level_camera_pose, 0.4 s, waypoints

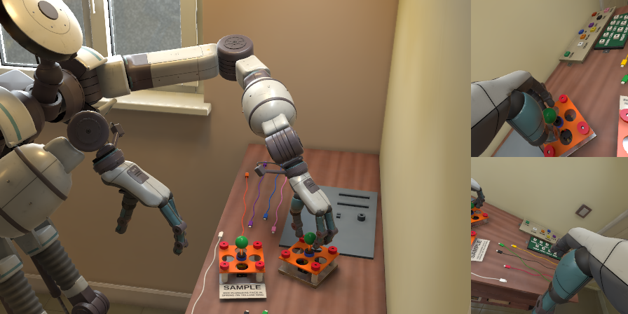R -170 740 1108, 0 100 0, 92 0 -40, 119, tips 21 -14 152, 30 130 154, 6 130 155. L 206 948 1417, 0 100 -1, -73 0 68, 44, tips 22 -25 153, 34 -90 155, 9 -90 155. Base. Camera 1059, 0 45 89, 100 -1 0
R457685527500600500592500460119t500500500i500500500m500500500 L552737604500600499427500568044t500500500i500500500m500500500 B500500500

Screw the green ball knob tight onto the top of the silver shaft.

L551737604501600500401501511044t500499499
